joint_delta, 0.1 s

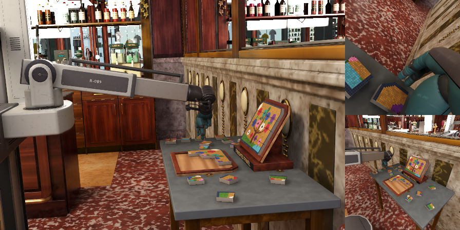R joints -6 79 209 38 -75 -88, 716 181 28, 0 0 -100, 8 100 0, 56, tips 15 12 122, 23 85 123, 7 82 123, -9 31 78, -19 33 70. Torso joints 597. Base. Camera 313 -1484 410, 16 97 -16, 98 -17 -4

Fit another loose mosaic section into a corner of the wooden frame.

R499494501502506496495t500501500i500497500m500494500r500500499l500500500 B500500500
